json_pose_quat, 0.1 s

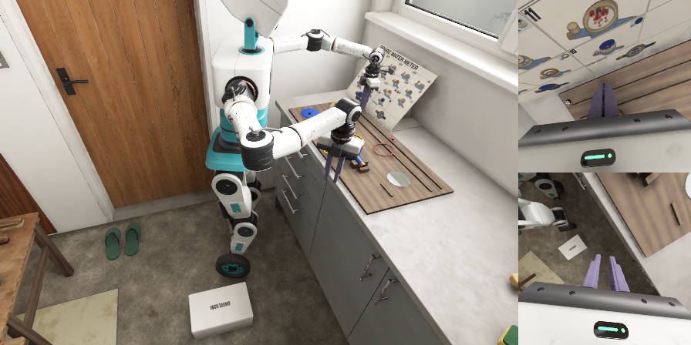R 379 -357 1023, 0 0 -100, 92 -38 0, 20. L 615 280 948, 0 0 -100, 13 -99 0, 2. Base. Camera 179 -1122 1719, -5 74 -67, 100 8 2
{"right": {"position": [0.379, -0.357, 1.023], "rotation": [0.001, 0.832, 0.555, 0.002], "gripper": 0.020}, "left": {"position": [0.615, 0.280, 0.948], "rotation": [0.001, -0.998, -0.066, 0.000], "gripper": 0.002}, "base": [0.000, 0.000, 0.000]}

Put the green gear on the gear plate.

{"left": {"position": [0.615, 0.280, 0.952], "gripper": 0.000}, "base": [0.000, 0.000, -0.001]}
